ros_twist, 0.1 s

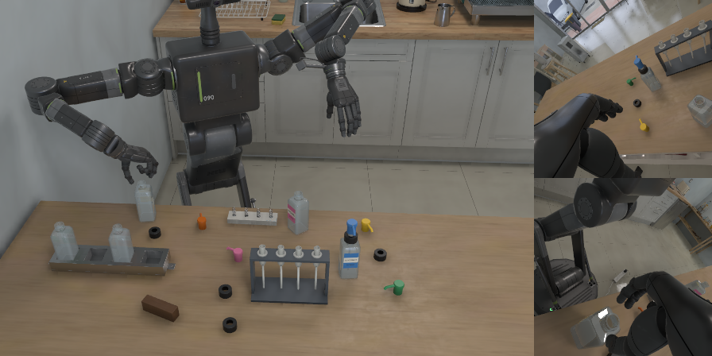R 246 -319 1035, -1 0 -100, -31 95 0, 46, tips 15 17 125, 24 77 125, 7 78 125, -10 40 66, -22 39 60. L 406 276 1187, 0 0 -100, -100 0 0, 96, tips 15 12 123, 21 -106 124, 4 -106 125, -13 -107 122, -28 -104 102. Base. Camera 1719 -382 2014, -78 25 -57, 33 95 -2

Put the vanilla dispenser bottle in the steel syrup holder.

right_twist: {linear: {x: 0.001, y: 0.001, z: -0.059}, angular: {x: 0.00, y: 0.00, z: 0.00}}
right_gripper: {position: 0.036}
right_thumb: {thumb_x: 0.000, thumb_y: 0.009, thumb_z: 0.000}
right_index: {index_x: 0.000, index_y: 0.000, index_z: 0.000}
right_middle: {middle_x: 0.000, middle_y: 0.000, middle_z: 0.000}
right_ring: {ring_x: 0.000, ring_y: 0.000, ring_z: 0.000}
right_little: {little_x: 0.000, little_y: 0.000, little_z: 0.000}
left_twist: {linear: {x: 0.000, y: 0.000, z: 0.000}, angular: {x: 0.00, y: 0.00, z: 0.00}}
left_gripper: {position: 0.096}
left_thumb: {thumb_x: 0.000, thumb_y: 0.000, thumb_z: 0.000}
left_index: {index_x: 0.000, index_y: 0.000, index_z: 0.000}
left_middle: {middle_x: 0.000, middle_y: 0.000, middle_z: 0.000}
left_ring: {ring_x: 0.000, ring_y: 0.000, ring_z: 0.000}
left_little: {little_x: 0.000, little_y: 0.000, little_z: 0.000}
cmd_vel: {linear: {x: 0.000, y: 0.000}, angular: {z: 0.00}}
